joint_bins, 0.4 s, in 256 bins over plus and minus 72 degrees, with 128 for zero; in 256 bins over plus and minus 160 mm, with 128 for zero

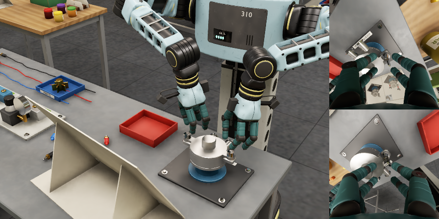R joints 107 11 -109 79 -60 75 15, 467 27 147, -13 13 -98, -69 -72 -1, 30, tips 19 -23 131, 19 23 131, -19 23 131, -19 -23 131. L joints 120 44 -123 107 -74 63 100, 487 153 146, 12 -14 -98, 71 71 -1, 30, tips 18 24 131, 19 -23 131, -19 -23 131, -19 23 131. Torso joints 679. Base. Camera 1302 406 756, -74 -42 -52, -49 87 -1

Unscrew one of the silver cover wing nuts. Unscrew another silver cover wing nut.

138 142 116 158 124 86 202 81 128 127 128 128 128 128 128 128 128 128 128 128 112 140 141 119 151 133 38 82 128 129 128 128 128 128 128 128 128 128 128 128 128 128 128 128
